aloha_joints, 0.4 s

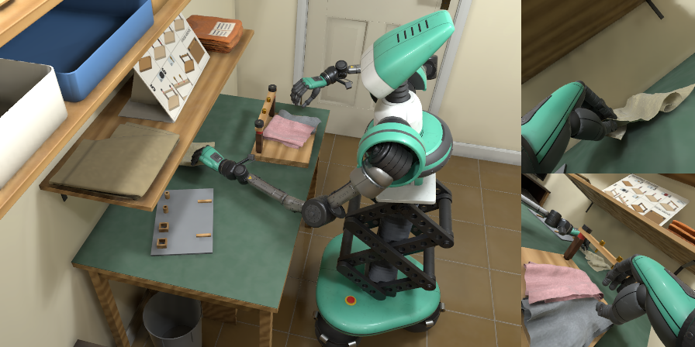R joints -52 59 49 123 -42 34 104, 419 -325 123, 44 38 -82, 62 53 58, 29, tips 15 25 124, 21 69 125, 4 69 125, -12 70 122, -27 71 109. L joints 44 10 -35 65 -43 -6 67, 740 29 47, 72 -26 -64, -59 24 -77, 0, tips 14 -38 125, 20 -51 126, 4 -47 126, -13 -47 122, -28 -49 109. Torso joints 196. Base. Camera 165 1366 1286, 18 -72 -67, -97 -25 0
[0.770, 0.170, -0.615, 1.140, -0.743, -0.112, 1.178, 0.00, 0.014, -0.038, 0.125, 0.020, -0.051, 0.126, 0.004, -0.047, 0.126, -0.013, -0.047, 0.122, -0.028, -0.049, 0.109, -0.916, 1.030, 0.851, 2.139, -0.739, 0.591, 1.818, 0.31, 0.015, 0.025, 0.124, 0.021, 0.069, 0.125, 0.004, 0.069, 0.125, -0.012, 0.070, 0.122, -0.027, 0.071, 0.109, 0.196, 0.000, 0.000, 0.000]

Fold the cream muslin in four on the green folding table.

[0.826, 0.353, -0.812, 1.345, -0.582, -0.280, 1.243, 0.00, 0.018, -0.062, 0.116, 0.020, -0.037, 0.121, 0.005, -0.042, 0.123, -0.013, -0.048, 0.122, -0.028, -0.049, 0.109, -0.915, 1.031, 0.847, 2.138, -0.738, 0.590, 1.816, 0.31, 0.015, 0.024, 0.124, 0.021, 0.069, 0.125, 0.004, 0.070, 0.125, -0.012, 0.070, 0.122, -0.027, 0.071, 0.109, 0.197, 0.000, 0.000, 0.000]
